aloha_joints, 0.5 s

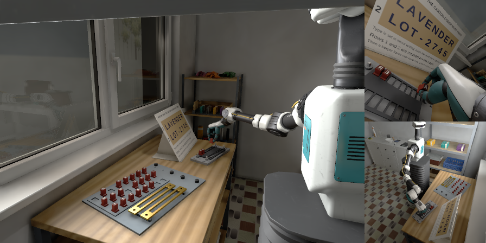R joints 24 63 57 68 -48 -16, 466 -727 85, 14 -4 -99, 94 -30 15, 5, tips 15 32 125, 16 59 126, 6 44 69, -10 41 62, -21 40 56. Torso joints 287. Base. Camera 217 627 544, 30 -92 -25, -95 -32 2
[0.419, 1.094, 0.995, 1.189, -0.836, -0.273, 0.05, 0.015, 0.032, 0.125, 0.016, 0.059, 0.126, 0.006, 0.044, 0.069, -0.010, 0.041, 0.062, -0.021, 0.040, 0.056, 0.287, 0.000, 0.000, 0.000]

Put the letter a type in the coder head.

[0.415, 1.090, 0.992, 1.189, -0.829, -0.277, 0.00, 0.015, 0.037, 0.124, 0.017, 0.054, 0.125, 0.006, 0.044, 0.069, -0.010, 0.041, 0.062, -0.021, 0.040, 0.055, 0.287, 0.000, 0.000, 0.000]
